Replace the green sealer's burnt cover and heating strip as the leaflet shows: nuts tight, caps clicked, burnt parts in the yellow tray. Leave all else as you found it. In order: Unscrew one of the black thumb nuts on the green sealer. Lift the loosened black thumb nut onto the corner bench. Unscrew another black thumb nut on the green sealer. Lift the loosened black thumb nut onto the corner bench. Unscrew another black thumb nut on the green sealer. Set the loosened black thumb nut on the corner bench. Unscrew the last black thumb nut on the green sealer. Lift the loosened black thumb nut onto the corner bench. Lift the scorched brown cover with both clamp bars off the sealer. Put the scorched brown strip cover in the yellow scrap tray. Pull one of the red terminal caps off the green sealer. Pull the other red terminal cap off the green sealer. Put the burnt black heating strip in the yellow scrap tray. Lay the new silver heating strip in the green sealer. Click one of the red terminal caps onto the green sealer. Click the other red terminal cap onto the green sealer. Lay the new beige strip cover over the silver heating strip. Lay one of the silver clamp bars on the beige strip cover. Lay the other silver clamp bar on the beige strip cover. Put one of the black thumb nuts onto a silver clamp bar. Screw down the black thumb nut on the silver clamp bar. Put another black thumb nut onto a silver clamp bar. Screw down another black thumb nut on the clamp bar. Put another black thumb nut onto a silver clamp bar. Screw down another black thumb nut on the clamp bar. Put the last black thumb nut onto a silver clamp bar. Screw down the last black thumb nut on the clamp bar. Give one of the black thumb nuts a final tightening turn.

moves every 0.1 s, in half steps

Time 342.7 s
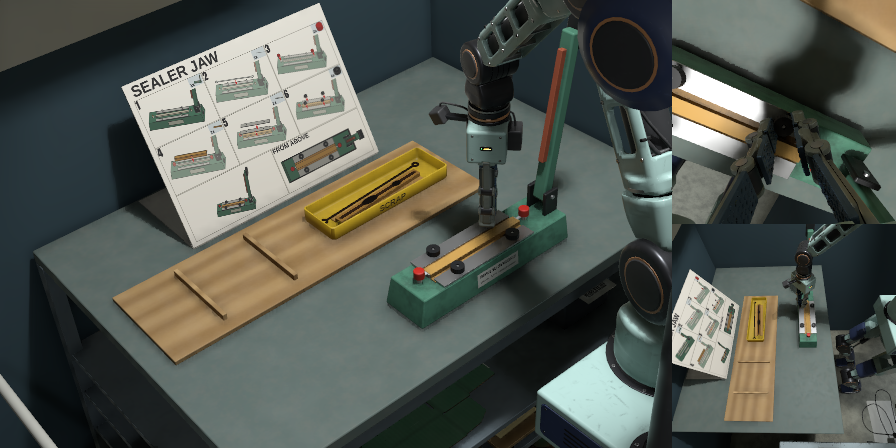C538 R543768593500600500528500596020e570639534

R500500500500614500500
R500500500500616500500
R500500500500614500490
R500500500500614500500
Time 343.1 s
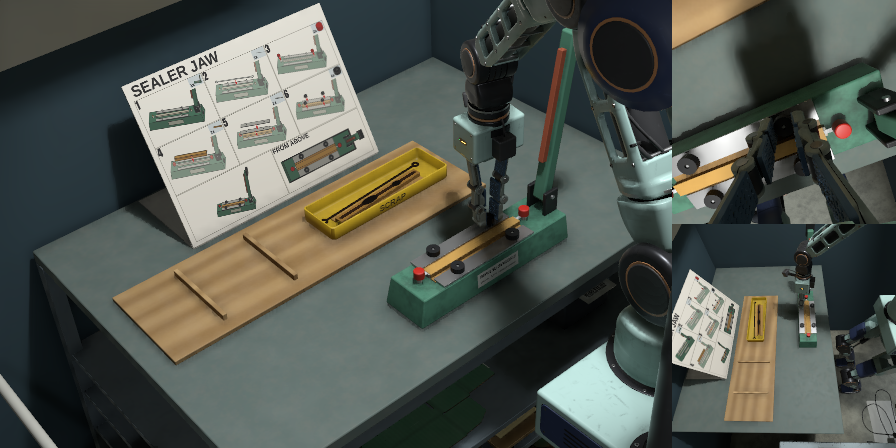C538 R543768593500600499587500550019e565640532

R500500500500614500500
R500500500502616501500
R500500500502614501500
R500500500500612500500
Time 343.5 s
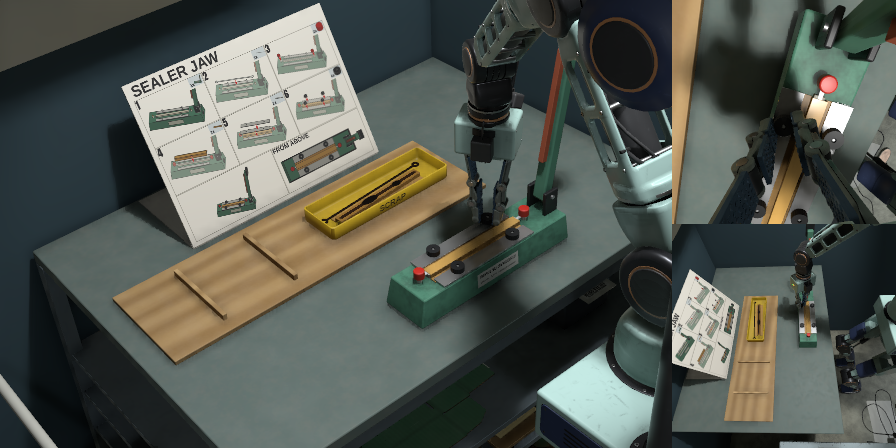C538 R543769593500600499594500466019e560641530

R500500500500612500500
R501498498500612500500e466508484
R501498498500612500500
R501498498501612498500
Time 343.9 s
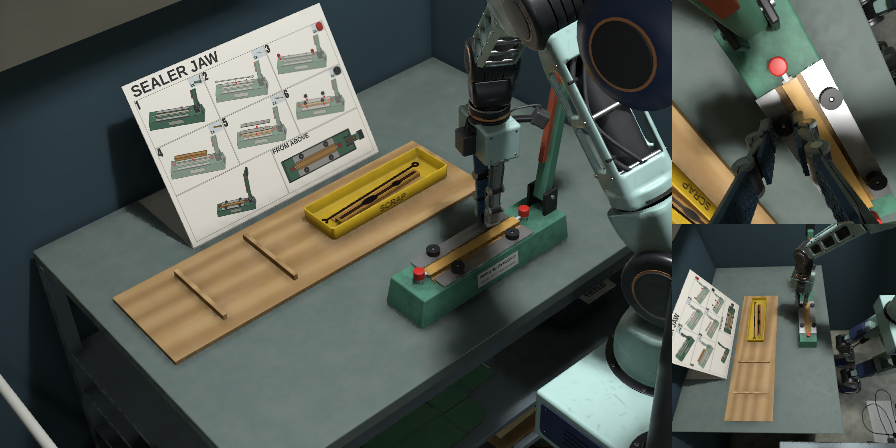C538 R543769593500600499527499404019e553642527

R501498498501610498500
R500500500500472500500
hold
hold
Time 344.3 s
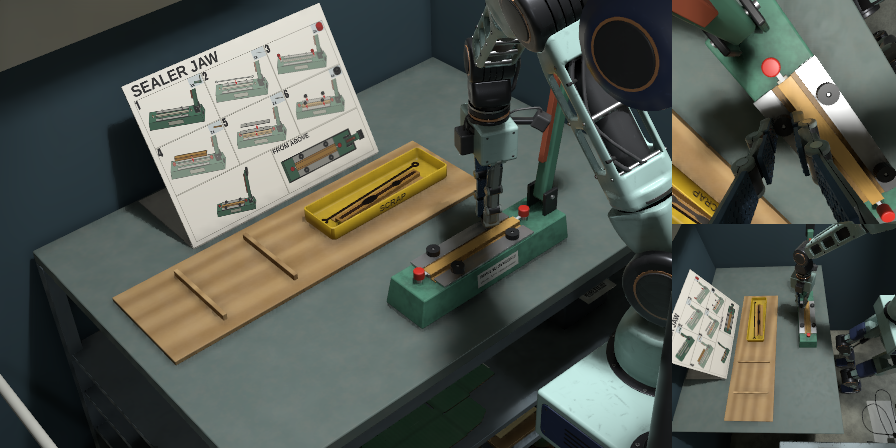C538 R543769593500600500528500404019e552643526

hold
hold
R501500498500498500517
hold
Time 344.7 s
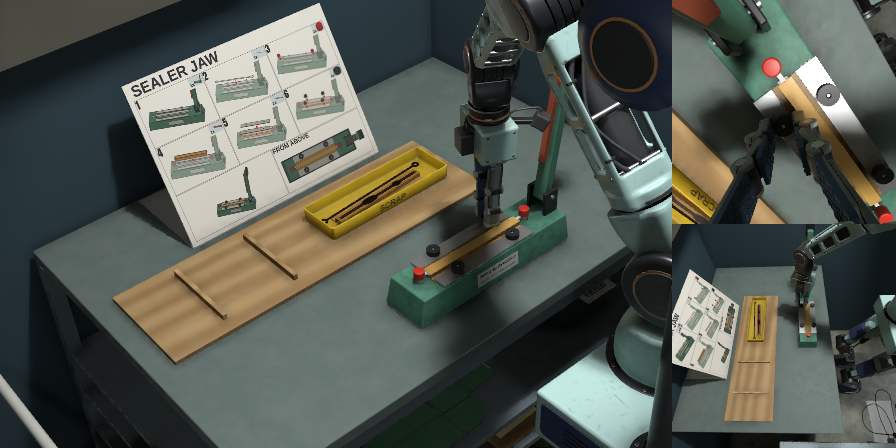C538 R543769593500600499529499404025e552643526

hold
hold
R499500502
hold
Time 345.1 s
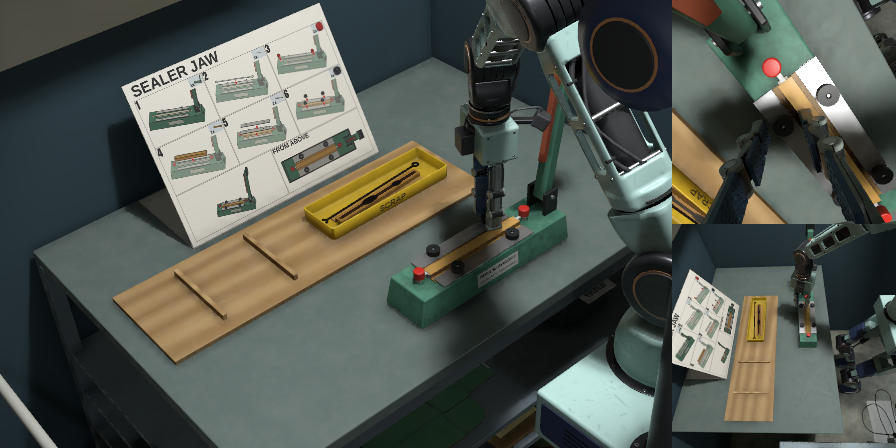C538 R543768593500600499529499404036e552642526

hold
R500488500
R501474498500500500524
R499452497
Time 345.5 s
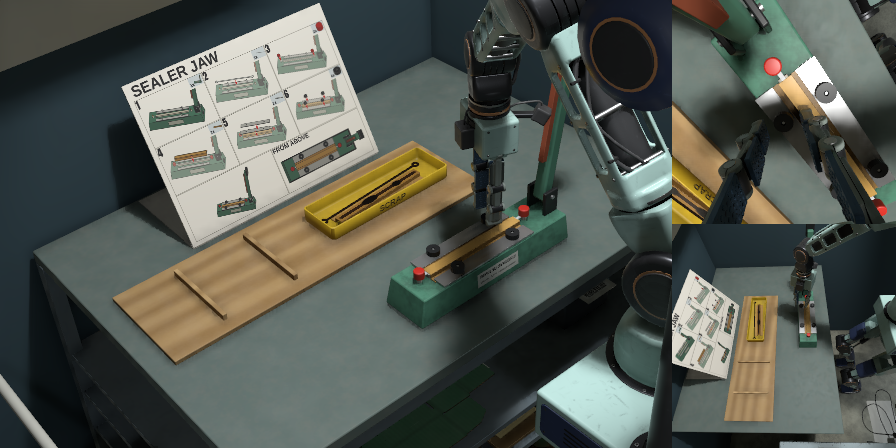C538 R543765593500600499529500404041e553641525

R493434491
R478426474
R463428457
R450440443
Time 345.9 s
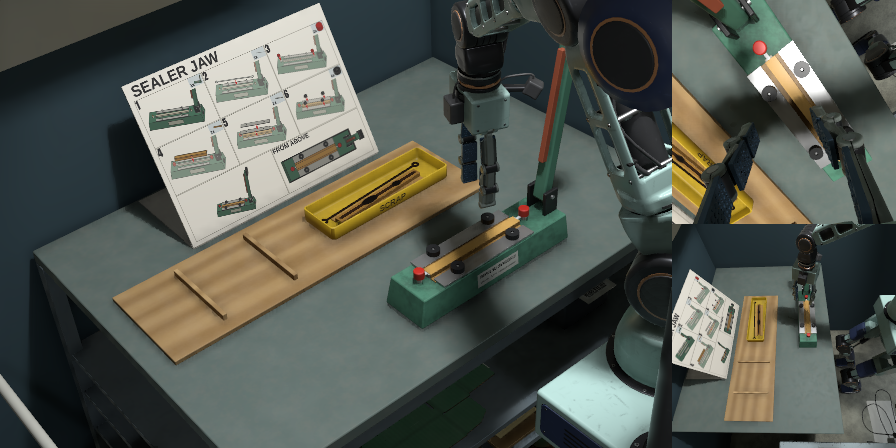C538 R537749587500600500529500404060e559635515

R442452435
R438456429
R441458428
R445460434497500501500
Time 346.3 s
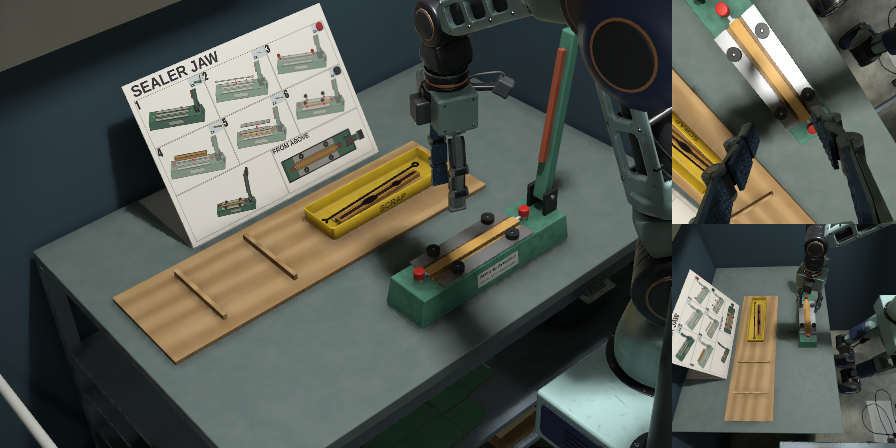C538 R525739571500600500529500404060e566631506

R448464442
R460474456
R472482467
R487490484
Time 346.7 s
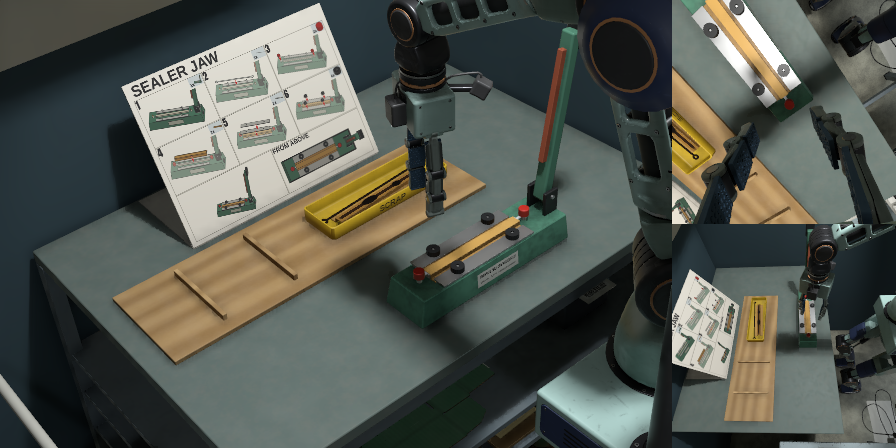C538 R517734563500600499529499404060e570630502

hold
hold
hold
R511522500500486500476
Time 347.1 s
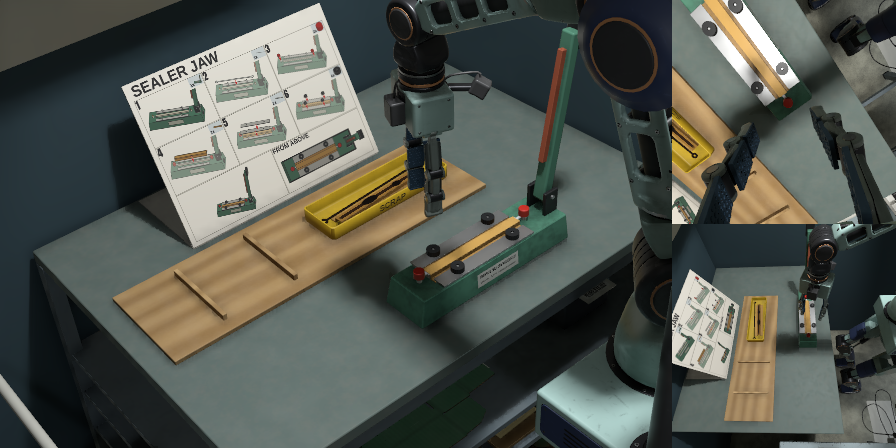C538 R517734563500600499531499405060e570630502

R522546500500472500500
R533568503500458500500
R540582503502448501500
R538582502502450501500
